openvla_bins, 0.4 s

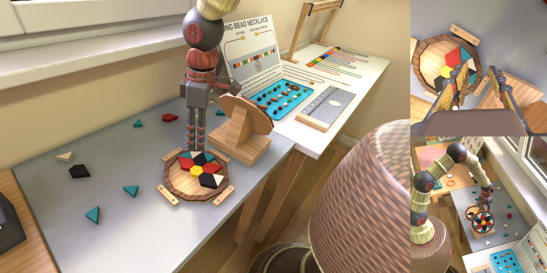R -19 3 585, -5 77 63, 19 -62 76, 41. Camera 1202, 5 -77 -64

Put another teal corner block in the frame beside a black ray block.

113 84 183 129 119 120 80
